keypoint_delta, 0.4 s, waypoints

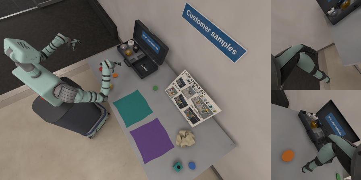R -200 1044 738, 0 100 0, 57 0 82, 81, tips 13 -10 103, 18 89 104, 3 90 105. L -613 1025 995, 0 100 1, -57 0 -82, 81, tips 13 11 103, 18 -89 104, 3 -89 105. Base. Camera 1207, -1 90 44, 100 2 0

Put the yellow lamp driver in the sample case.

R499500502501501499501501499t500500500i500500500m500500500 L500501502499500499499500499t500499501i500501500m500500500 B443503477
